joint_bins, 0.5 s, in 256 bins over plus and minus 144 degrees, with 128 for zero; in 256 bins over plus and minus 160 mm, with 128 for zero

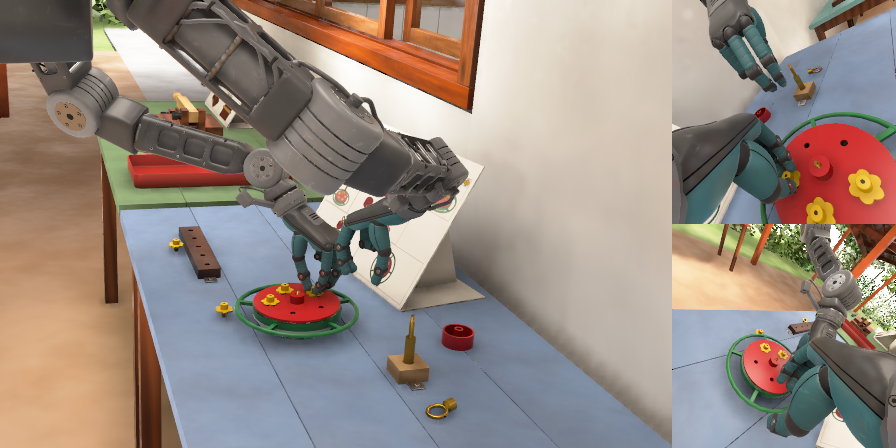R joints 39 42 -61 79 97 -68 -87, 473 -188 135, 0 3 -100, -26 96 3, 40, tips 15 19 125, 24 74 125, 7 74 125, -10 40 66. L joints 23 12 -54 75 39 -42 -20, 470 -56 60, 2 -5 -100, -50 86 -5, 8, tips 14 -33 125, 24 -54 125, 6 -56 125, -10 -43 56. Torso joints 551. Base. Camera -280 -1199 640, 54 78 -32, 83 -55 6

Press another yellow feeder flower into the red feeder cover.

128 128 128 128 128 128 128 106 128 128 128 128 128 128 128 128 128 128 128 128 127 139 128 137 141 126 116 84 129 134 128 128 116 128 128 118 128 128 129 134 128 128 128 128
